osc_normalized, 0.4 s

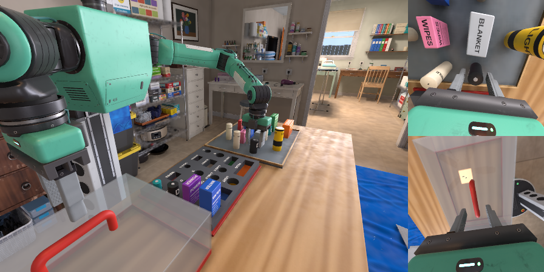R 365 -461 409, 0 1 -100, -97 25 0, 46. L 592 191 246, 0 1 -100, 93 -36 -1, 50. Camera 627 -613 608, -29 88 -39, 95 31 -1

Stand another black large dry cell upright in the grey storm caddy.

[0.000, 0.000, 0.000, 0.000, 0.000, 0.000, 0.16, 0.001, 0.003, -0.029, 0.000, 0.000, 0.000, 0.09]
